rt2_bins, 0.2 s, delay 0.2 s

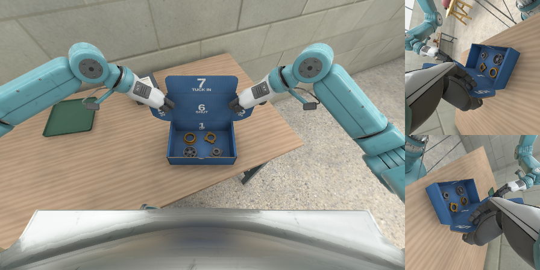R 464 -139 180, 42 0 -91, -25 96 -11, 32, tips 13 24 124, 21 69 125, 4 72 126. L 464 145 181, 42 0 -91, 24 96 11, 32, tips 13 -24 124, 21 -69 125, 5 -72 126. Base. Head 0 60. Camera 118 0 595, 50 0 -87, 0 -100 0

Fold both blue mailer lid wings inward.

0 125 131 129 140 128 102 183 128 129 128 128 128 128 128 127 128 124 125 129 115 129 154 179 128 128 128 128 128 128 128 129 128 128 128 128 128 128
